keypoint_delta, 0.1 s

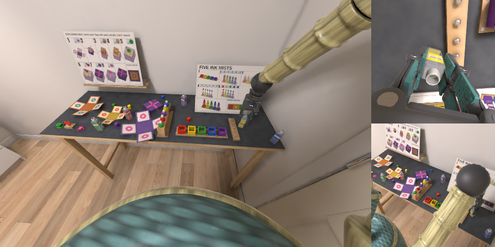R 342 506 517, 0 100 1, -90 0 44, 29. Camera 573, 0 73 69, 100 0 0

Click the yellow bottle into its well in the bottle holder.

R499497499475500514527500488
